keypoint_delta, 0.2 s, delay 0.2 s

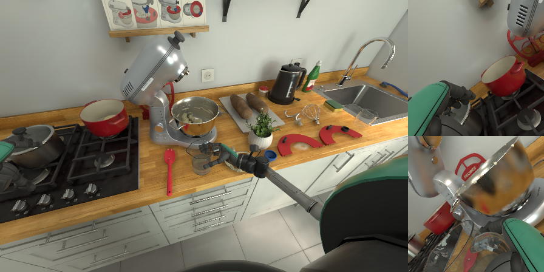R 1 511 420, -97 15 -19, -20 -1 98, 85, tips 15 -2 125, 20 100 125, 3 98 125, -13 96 122, -28 95 107. L -454 350 258, -11 90 41, 24 43 -87, 96, tips 15 12 123, 21 -106 124, 4 -106 125, -13 -107 122, -28 -104 102. Base. Head -21 43. Camera 1514, 0 69 73, 100 0 0

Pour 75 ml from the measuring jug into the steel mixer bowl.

R507413508496504517504506488t503552492i500471501m501484499r501494501l500501500 L500500499 B500500500
